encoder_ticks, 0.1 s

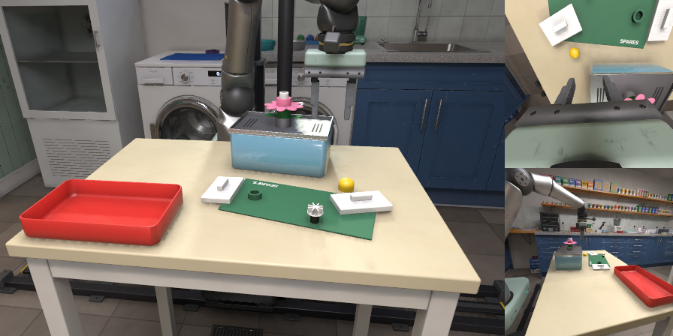R joints -19 21 17 81 -6 78 40, 492 277 153, 0 0 -100, -6 -100 0, 53. Torso joints 319. Camera 1230 224 360, -90 -13 -41, -14 99 -1
1827,2289,2237,2968,1979,2941,2498,53,319

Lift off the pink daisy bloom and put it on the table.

1856,2210,2233,3032,2005,2958,2480,53,319
